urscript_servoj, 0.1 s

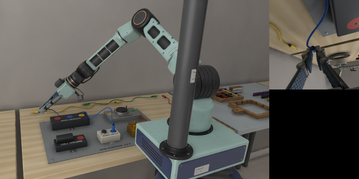R joints 2 60 36 89 37 14 76, 602 398 62, 22 68 -70, -97 21 -11, 11. Torso joints 403. Base. Camera -506 491 524, 84 -44 -31, -44 -89 6
servoj([0.0278, 1.0483, 0.6196, 1.5503, 0.6461, 0.2439, 1.3273])
rq_move(234)
set_torso([0.403])
set_base([0.000, 0.000, 0.0000])

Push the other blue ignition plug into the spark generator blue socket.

servoj([-0.1583, 0.8682, 0.4082, 1.5332, 0.4683, 0.3752, 1.4234])
rq_move(243)
set_base([0.000, 0.000, 0.0001])
